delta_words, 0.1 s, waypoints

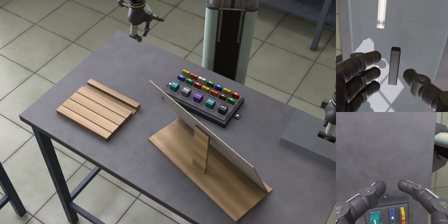R -107 1044 1288, 5 100 8, 56 -10 82, 15, tips 0 -17 145, 23 102 129, 0 15 146, -23 103 129. L 526 1127 892, 5 100 5, -52 7 -85, 29, tips 0 24 145, 23 -23 147, 0 -23 147, -23 -23 147. Base. Camera 2075, -1 76 66, 100 1 0

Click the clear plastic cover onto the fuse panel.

R right 0 tipaway 0 open 1t500500500i500501499m500500500r500499500 L left 3 down 16 near 1 tipaway 1 tipleft 1 open 1t500500500i500501500m500501500r500501500 B500500500
